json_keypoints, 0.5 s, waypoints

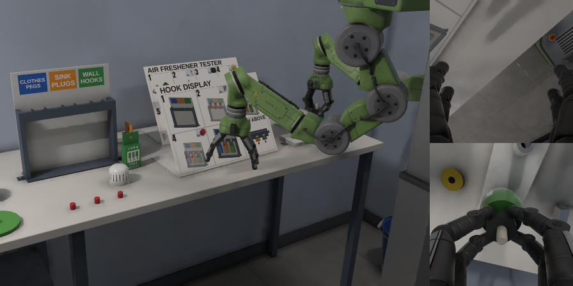R 538 -100 112, 0 0 -100, 92 39 0, 17, tips 19 -17 147, 18 16 146, -18 18 146, -18 -16 146. L 350 397 76, 7 0 -100, -67 -74 -5, 126, tips 18 74 147, 18 -74 147, -18 -74 147, -18 74 147. Base. Camera -831 1150 691, 80 -47 -37, -49 -87 3
{"right": {"points": [537.4, -99.4, 232.4, 520.4, -107.1, 112.4, 554.8, -92.5, 112.4], "thumb": [18.8, -17.3, 146.7], "index": [18.4, 16.1, 146.1], "middle": [-18.4, 17.5, 146.5], "ring": [-18.4, -15.9, 146.1]}, "left": {"points": [342.0, 397.2, 195.4, 301.3, 343.2, 72.3, 399.1, 451.6, 79.2], "thumb": [18.4, 74.0, 146.6], "index": [18.4, -74.1, 146.5], "middle": [-18.4, -74.1, 146.5], "ring": [-18.4, 74.1, 146.5]}, "base": [0.0, 0.0, 0.000]}

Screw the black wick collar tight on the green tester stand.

{"right": {"points": [536.7, -99.5, 232.5, 502.2, -114.3, 112.5, 571.5, -85.6, 112.4], "thumb": [18.8, -34.0, 146.8], "index": [18.4, 36.3, 146.2], "middle": [-18.4, 33.4, 146.5], "ring": [-18.4, -36.8, 146.2]}, "left": {"points": [342.1, 397.2, 195.4, 301.5, 343.3, 72.2, 399.3, 451.7, 79.2]}, "base": [0.0, 0.1, 0.000]}
